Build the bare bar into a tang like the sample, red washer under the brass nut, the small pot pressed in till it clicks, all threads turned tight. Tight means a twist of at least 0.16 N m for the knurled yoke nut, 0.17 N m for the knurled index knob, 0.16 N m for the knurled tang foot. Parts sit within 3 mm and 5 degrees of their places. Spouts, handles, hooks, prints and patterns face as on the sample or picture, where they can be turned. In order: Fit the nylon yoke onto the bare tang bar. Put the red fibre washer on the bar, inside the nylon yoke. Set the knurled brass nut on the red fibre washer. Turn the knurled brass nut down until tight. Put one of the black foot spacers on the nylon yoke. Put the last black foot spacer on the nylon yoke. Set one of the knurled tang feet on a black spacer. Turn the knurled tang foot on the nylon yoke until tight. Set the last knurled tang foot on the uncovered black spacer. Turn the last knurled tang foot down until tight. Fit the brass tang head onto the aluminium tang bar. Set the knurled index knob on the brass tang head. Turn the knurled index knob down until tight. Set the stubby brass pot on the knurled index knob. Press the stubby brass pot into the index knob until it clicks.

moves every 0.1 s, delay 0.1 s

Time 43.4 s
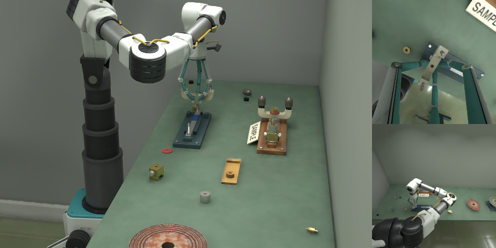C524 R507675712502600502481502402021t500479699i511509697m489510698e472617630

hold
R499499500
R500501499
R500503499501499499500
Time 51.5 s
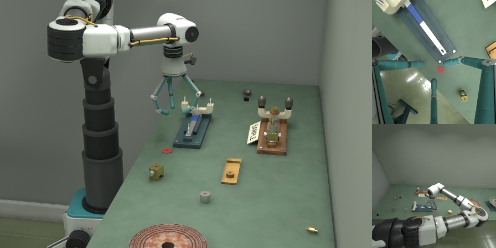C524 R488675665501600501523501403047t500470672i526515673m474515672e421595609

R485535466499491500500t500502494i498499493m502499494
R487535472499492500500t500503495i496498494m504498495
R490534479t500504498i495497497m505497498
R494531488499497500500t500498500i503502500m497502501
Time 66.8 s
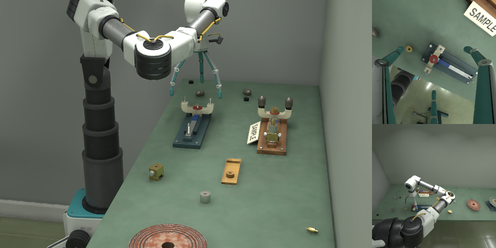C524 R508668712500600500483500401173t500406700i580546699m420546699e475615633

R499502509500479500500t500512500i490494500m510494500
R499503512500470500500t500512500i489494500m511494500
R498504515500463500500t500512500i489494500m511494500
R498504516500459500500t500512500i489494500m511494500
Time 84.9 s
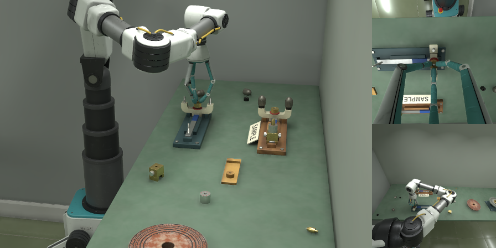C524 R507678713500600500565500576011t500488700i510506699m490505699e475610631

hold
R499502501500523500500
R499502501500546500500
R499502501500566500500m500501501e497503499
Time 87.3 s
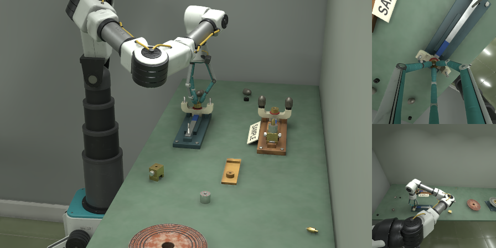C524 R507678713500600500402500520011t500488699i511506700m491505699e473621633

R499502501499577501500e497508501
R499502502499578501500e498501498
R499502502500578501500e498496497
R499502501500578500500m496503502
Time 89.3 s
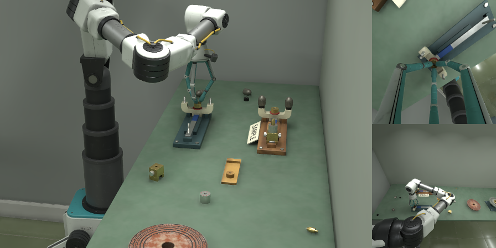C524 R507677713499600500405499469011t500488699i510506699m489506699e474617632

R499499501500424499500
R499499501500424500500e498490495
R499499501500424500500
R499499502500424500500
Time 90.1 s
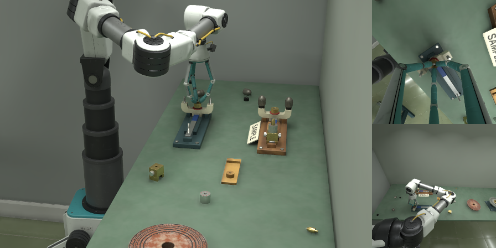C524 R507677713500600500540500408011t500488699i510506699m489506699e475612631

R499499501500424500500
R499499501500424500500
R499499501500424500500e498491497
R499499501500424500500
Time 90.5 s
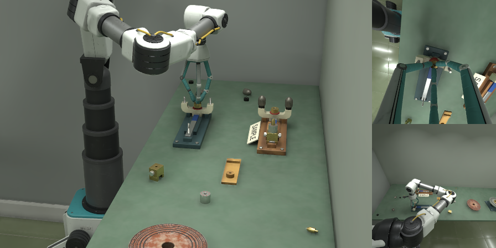C524 R507677713500600500598500478011t500488699i510506699m489506699e475610631

R499499501500424500500
R499499501500424500500
R499499501500428500500
R499501501500447500500
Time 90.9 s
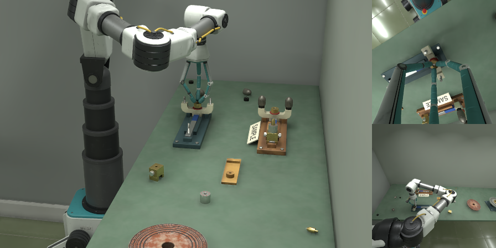C524 R507677713500600501587500549011t500488699i510506699m489506699e475609630

R499503501
R499503501
hold
hold
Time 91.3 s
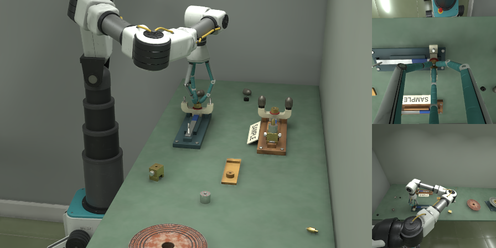C524 R507678713500600501564500576011t500488699i510506699m489506699e475608630

Rm501500501
Ri500500501
hold
R499502501500513500500m501501501
R499502501500535500500
R499502501500556500500
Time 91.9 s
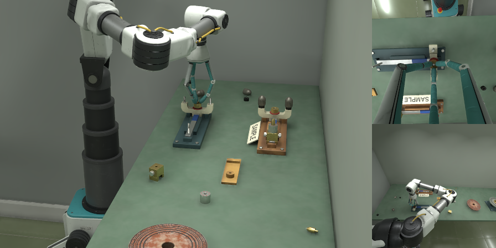C524 R507678713500600501568499573010t500488699i511505699m490506699e475608630

R498502501500569500500
R498502501500575501500e497504499
R499502501500577501500
R499502501500577501500
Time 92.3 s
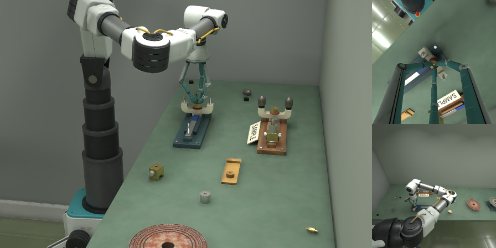C524 R507678713500600501600499510011t500488699i511505700m490506700e474610630

R499502501500577500500i499501500m499500500
R499502501500577500500
R498502501500577500500
R498502501500577501500m499500501
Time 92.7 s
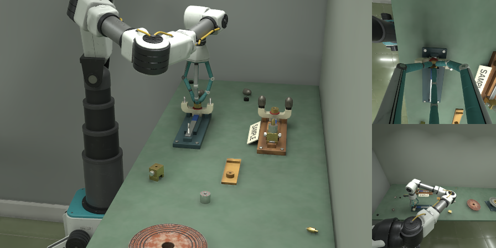C524 R507678713501600500574500433011t500488699i511505699m490506699e474611631

R498502501500577501500
R498502501500577501500i499502500
R498502501500577500500e497505500
R498502501500578500500
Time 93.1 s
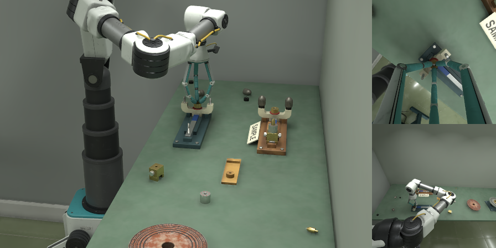C524 R507678713500600500501500400011t500488699i511506699m491506699e474614631

R499502501499578500500m498500501
R499502501500577500500i499502501
R499502502500577500500
R499502501500577500500m497500501
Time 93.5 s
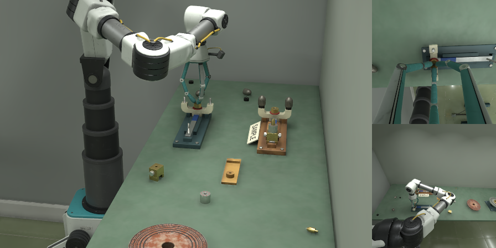C524 R507678713500600500420500441010t500488699i510506699m491506699e474616632

R499502501500577500500
R499502501500577501500
R499502502500578500500e496507499
R499502502500578500500
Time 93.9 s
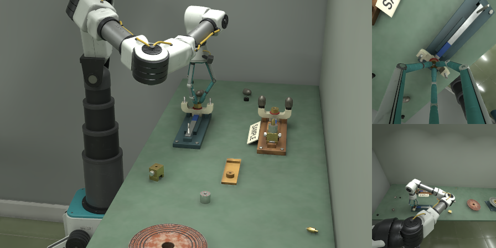C524 R507678713500600500400500509010t500488699i509506699m490506699e473619632

R499502502500578500500
R499502502500577500500t500499500i501501501
R499502501500577500500
R499502501500577500500m497500501
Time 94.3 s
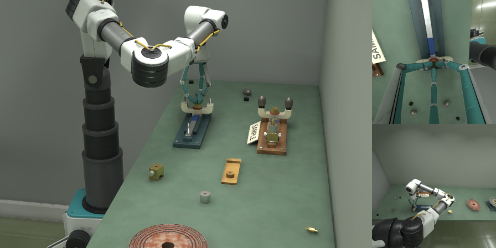C524 R507678713500600500440500580010t500488699i509506699m490506699e473621633

R499502501500577500500
R499501501500565500500i502502501m497500502
R499499501500543500500t500501500
R499498501500509500500
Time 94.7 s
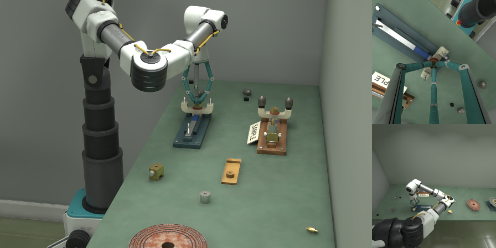C524 R507678713500600501513499599010t500488699i509506699m490506700e472624634

R499498501499474500500i502501501m497501501
R499498501499447500500i500499500e500489495
R499498501500433500500
R499498501500427500500i499499499
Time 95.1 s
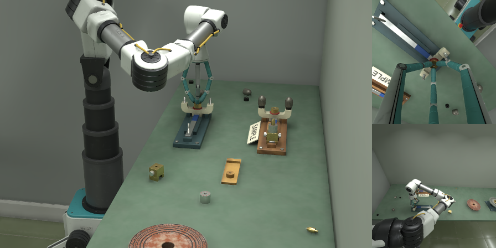C524 R507678713500600500487500599013t500488699i511507700m488506700e473624634

R499499502500425500500m501500499
R499499501500424500500m502500499
R499499502500424500500
R499499501500424500500
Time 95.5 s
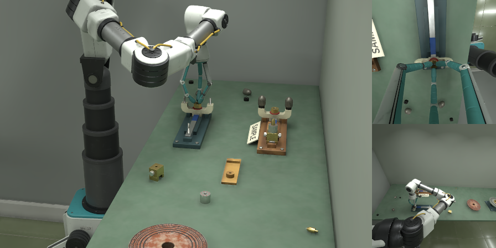C524 R507678713499600500419499559011t500488699i510506699m489506700e473621633

R499499501500424500500
R499499501500424500500
R499499501500424500500
R499499501500424499500e498489495
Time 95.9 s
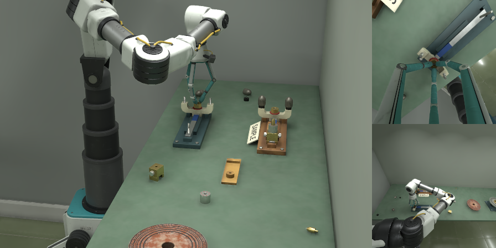C524 R507678713499600500402499479011t500488699i510506699m489506700e474618632

R499499501500424499500
R499499501500424499500
R499499501500424500500
R499499501500424500500
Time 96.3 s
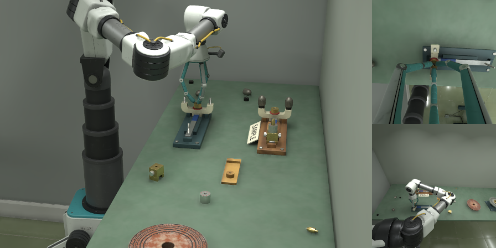C524 R507678713500600500450500414011t500488699i510506699m489506700e474615632

R500499501500424500500
R499499501500424500500
R499499501500424500500
R499499502500424500500
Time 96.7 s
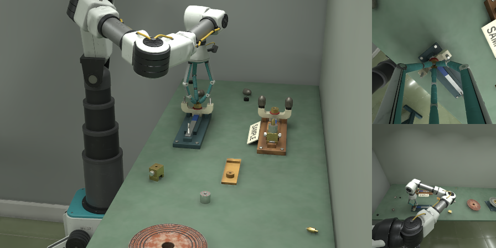C524 R507678713500600500530500405011t500488699i510506699m489506700e474614631

R499498502500424500500e498491496
R499499502500424500500
R499499501500424500500
R499499501500424500500
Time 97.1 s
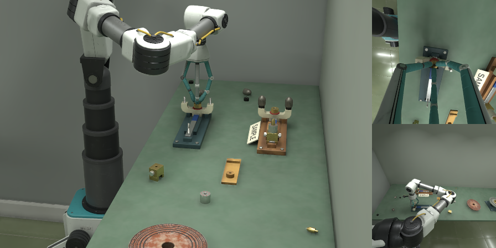C524 R507678713500600500591500459011t500488699i510506699m489506700e475611631

R499499501500424500500
R499499501500424500500
R499499501500424500500
R499500501500437500500
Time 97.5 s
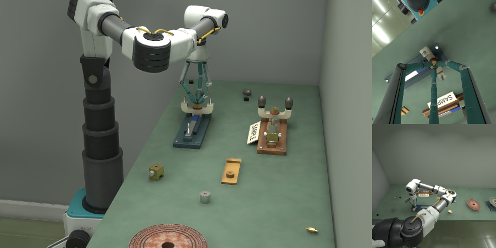C524 R507678713500600500592500540011t500488699i510506699m489506700e475610631

R499502501500459500500
R499503501
Rm501500500
R499502501
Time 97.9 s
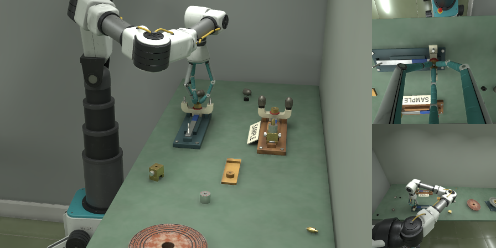C524 R507678713500600501565500576011t500488699i510506699m489505699e475609630

hold
hold
R499502501500523500500
R499502501500546500500m501502501e497501498
R499502501500566500500i500500501
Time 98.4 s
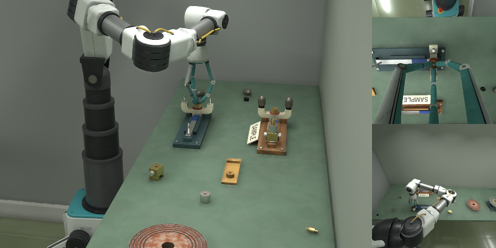C524 R507678713500600501567500574011t500488699i510506699m489505699e475609630

R499502501500574500500
R499502501500576500500
R499502501500577501500
R498503501500577501500i499502500
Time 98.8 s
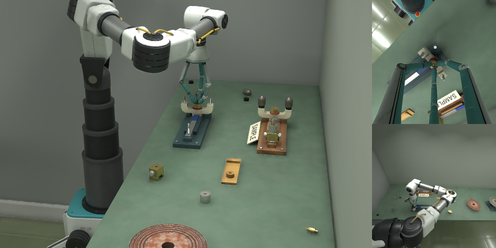C524 R507678713501600501599499510011t500488699i511504699m490506699e474610630

R499503501500578501500
R498503501500577500500i499502500
R498503501500577500500m500499501
R498502501500577500500i499502501e496505499
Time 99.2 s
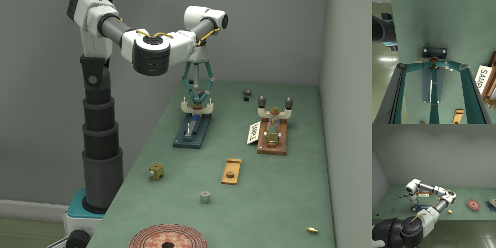C524 R507678713500600500567500426011t500488699i511505699m491507699e474613631

R499502501500578500500i499502501m499499501
R499503501500578500500
R499503501500577500500
R498503501500577501500m498499500
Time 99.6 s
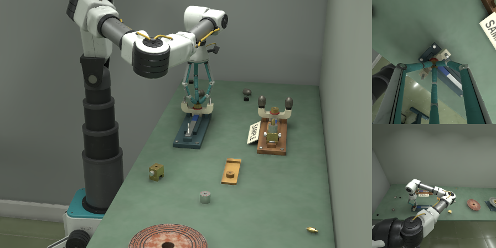C524 R507678713501600500500500400010t500488699i510506700m491507700e474614631

R498503501500577500500
R498503501500578500500
R498503502500577500500m498499501
R498503502500577500500m498499501e496507499
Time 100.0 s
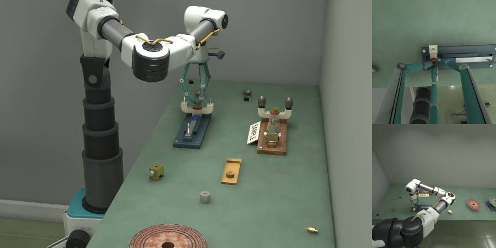C524 R507678712500600500419500441010t500488699i510505699m490506699e474618632

R499503502500577500500i500503500
R499503502500578500500
R499502501500578500500i500503501m497500501
R499502501500577500500i500503501
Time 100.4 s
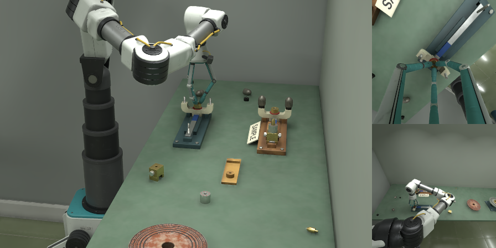C524 R507678713500600500400500509010t500488699i510506699m491506699e474619633

R499502501500577500500
R499502501500577500500
R499502501500578500500m497500502
R499502501500578500500e495509500
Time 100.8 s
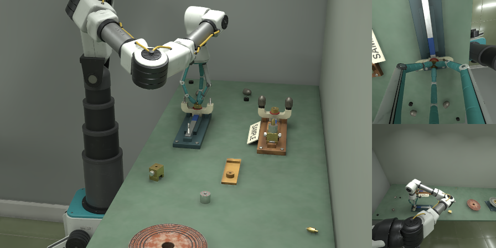C524 R507678713500600500440500580010t500488699i509506699m490506699e473623633

R499502501500574500500
R499500501500554500500i501502501
R499498501500528500500i502502501
R499498501500490500500m496500501
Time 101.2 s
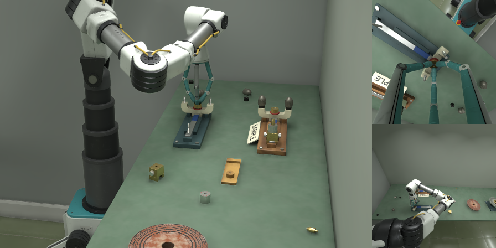C524 R507678713500600501514499599010t500488699i509507699m490505700e472625634

R499498501500459500500i501500501m496500501
R499498501500438500500i500498500m497501501
R499499501499429500500i499498499m501501500
R499499501499426500500m503500499
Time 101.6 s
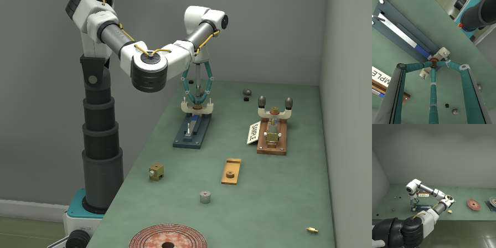C524 R507678713500600501487499599013t500488699i511508700m487506701e472624633

R499499502500425500500
R499499502500424500500
R499499501500424500500
R499499501500424500500e499488495
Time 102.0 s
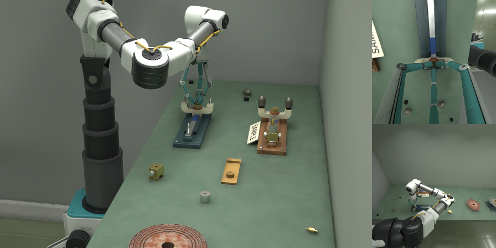C524 R507678713499600500419499559011t500488699i510506699m489506700e473622633

R499499501500424500500
R499499501500424500500
R499499501500424500500
R499499501500424500500
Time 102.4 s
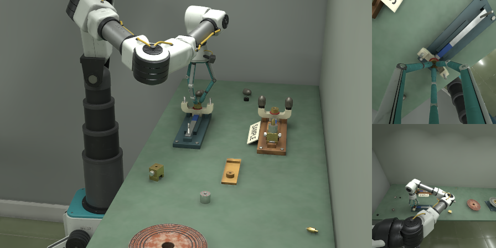C524 R507678713499600500402499479011t500488699i510506699m489506700e474618632

R499498501500424500500
R499499501500424500500
R499499501500424500500
R499499501500424500500
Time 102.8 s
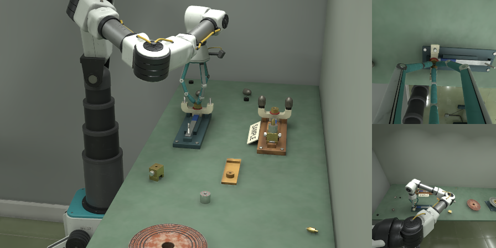C524 R507678713500600499450499414011t500488699i510506699m489506700e474616632

R499499501500424500500
R499499501501424500500
R499499501501424500500e497490495
R499499501500424500500
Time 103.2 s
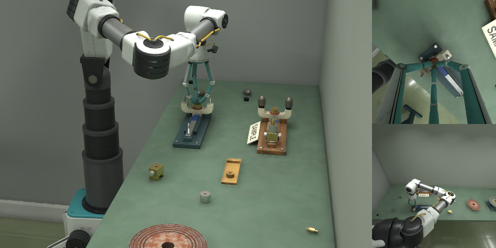C524 R507678713500600500530500405011t500488699i510506699m489506700e474614632

R499499501500424500500
R499498502500424500500
R499499502500424500500
R499499501500424500500
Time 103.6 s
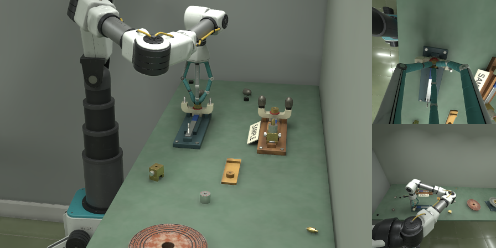C524 R507678713500600500595500468011t500488699i510506699m489506700e475611631

R499499501500424500500
R499499501500424500500
R499499501500428500500
R499501501500447500500
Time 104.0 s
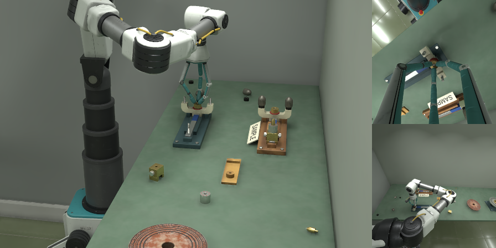C524 R507678713500600500592500540011t500488699i510506699m489506700e475610631

R499503501
R499503501
hold
Rm500502500
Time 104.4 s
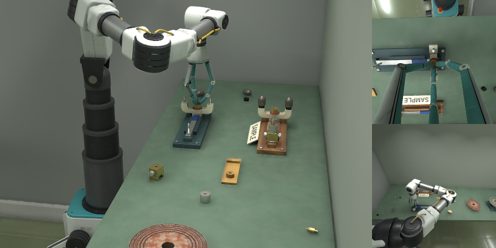C524 R507678713500600501565500576010t500488699i510506699m489504699e475610630

Ri501499500
hold
R499502501i501499501m501503501
R499502501500513500500t500499500e497498498
R499502501500535500500
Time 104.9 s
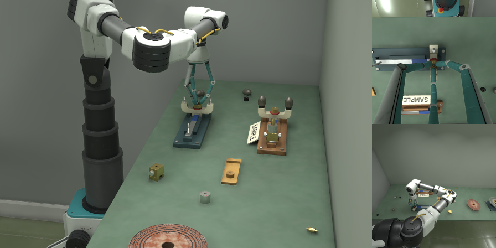C524 R507679713500600501564500577010t500488699i510506699m489505699e475610630

R499502501500556500500
R499502501500569500500
R499502501500575500500
R499503501500577500500i500502501
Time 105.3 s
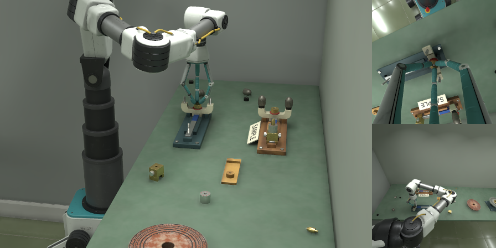C524 R507678713500600501595499530011t500488699i511504699m491507699e474610630

R499503501500577501500m499501501
R499503501500577501500i500503501
R499503501500577501500m499500501
R498503501500577500500i500503501e496505498
